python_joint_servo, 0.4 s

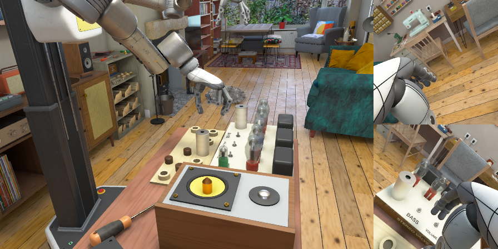R joints 63 63 -102 118 17 -60 108, 593 -247 157, 1 0 -100, 99 -11 1, 56, tips 13 15 134, 26 87 135, 7 87 136, -11 43 71. L joints 57 46 -45 115 44 -95 65, 677 167 396, 0 0 -100, -100 0 0, 104, tips 9 10 133, 25 -112 135, 7 -113 135, -11 -113 131. Torso joints 859. Camera 607 -1113 488, -10 91 -40, 99 9 -5
right.servo_j([1.100, 1.102, -1.780, 2.063, 0.294, -1.054, 1.892])
right.gripper.move(0.056)
right.move_thumb(0.013, 0.015, 0.134)
right.move_index(0.026, 0.087, 0.135)
right.move_middle(0.007, 0.087, 0.136)
right.move_ring(-0.011, 0.043, 0.071)
left.servo_j([1.002, 0.808, -0.781, 2.016, 0.761, -1.656, 1.129])
left.gripper.move(0.104)
left.move_thumb(0.009, 0.010, 0.133)
left.move_index(0.025, -0.112, 0.135)
left.move_middle(0.007, -0.113, 0.135)
left.move_ring(-0.011, -0.113, 0.131)
torso.move(0.859)

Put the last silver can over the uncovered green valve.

right.servo_j([0.981, 1.083, -1.757, 2.064, 0.254, -1.209, 2.076])
right.gripper.move(0.057)
right.move_middle(0.007, 0.088, 0.136)
left.servo_j([1.002, 0.808, -0.782, 2.013, 0.760, -1.654, 1.127])
